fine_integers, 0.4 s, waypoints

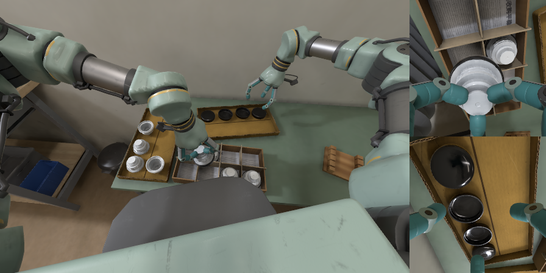R 577 -357 132, 0 22 -97, -64 75 17, 80, tips 0 -48 147, 42 25 147, -42 24 146. L 341 -49 168, 0 -25 -97, 100 0 0, 23, tips 0 19 131, 16 -10 130, -17 -10 130. Base. Camera 98 -16 591, 57 -11 -81, -19 -98 0
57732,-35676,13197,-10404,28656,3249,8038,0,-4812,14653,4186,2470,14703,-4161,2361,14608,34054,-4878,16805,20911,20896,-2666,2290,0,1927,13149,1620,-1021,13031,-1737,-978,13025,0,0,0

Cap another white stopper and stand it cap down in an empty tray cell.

59678,-40376,7066,-8755,30149,71,8044,0,-4813,14658,4185,2463,14709,-4185,2372,14611,31761,-7151,13041,22177,22197,-88,758,0,489,12284,-103,131,11725,67,15,11725,0,7,3
